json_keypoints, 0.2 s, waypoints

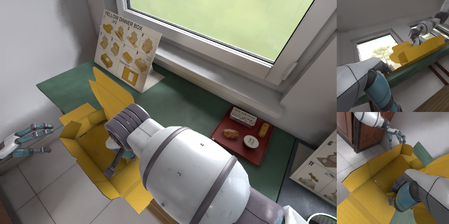R 736 242 802, 13 -31 -94, 14 95 -29, 17, tips 26 54 150, 32 74 152, 4 109 152. L 669 651 701, 73 -52 -45, -36 27 -89, 119, tips 22 14 152, 30 -130 153, 6 -130 154. Base. Camera 551 49 1347, 61 23 -76, 42 -91 6
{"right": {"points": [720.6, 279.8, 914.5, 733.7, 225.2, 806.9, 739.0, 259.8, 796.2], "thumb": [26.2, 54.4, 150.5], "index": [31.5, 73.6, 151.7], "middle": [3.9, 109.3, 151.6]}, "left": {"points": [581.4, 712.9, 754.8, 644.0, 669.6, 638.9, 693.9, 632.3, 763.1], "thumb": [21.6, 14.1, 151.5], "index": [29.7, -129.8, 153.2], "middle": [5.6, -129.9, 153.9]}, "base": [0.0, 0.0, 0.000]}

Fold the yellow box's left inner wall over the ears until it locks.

{"right": {"points": [722.8, 282.5, 901.6, 734.4, 231.2, 793.2, 737.1, 251.6, 786.0], "thumb": [28.7, 80.7, 136.8], "index": [29.9, 55.7, 144.3], "middle": [5.6, 121.4, 153.8]}, "left": {"points": [585.1, 710.0, 721.5, 656.5, 663.7, 612.0, 699.8, 634.5, 740.7], "index": [29.7, -130.1, 153.2], "middle": [5.5, -129.8, 154.0]}, "base": [0.0, -0.2, 0.000]}
